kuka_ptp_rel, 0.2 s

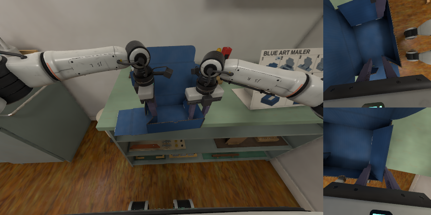R joints 85 39 -83 102 -96 97 58, 459 -176 48, 2 -6 -100, 9 -99 6, 46. L joints 95 20 -93 89 -86 80 -21, 490 22 75, 7 -14 -99, -100 0 -7, 39. Torso joints 304. Base. Head -2 47. Camera 148 -2 453, 68 -2 -73, -3 -100 0

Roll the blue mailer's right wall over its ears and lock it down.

R: PTP_REL {A1 -0.11, A2 0.33, A3 0.19, A4 -0.45, A5 0.42, A6 -0.05, A7 -0.62}
R: GRIP(35.9)
L: PTP_REL {A1 0.00, A2 -0.04, A3 -0.01, A4 -0.05, A5 0.00, A6 0.01, A7 -0.01}
L: GRIP(39.2)
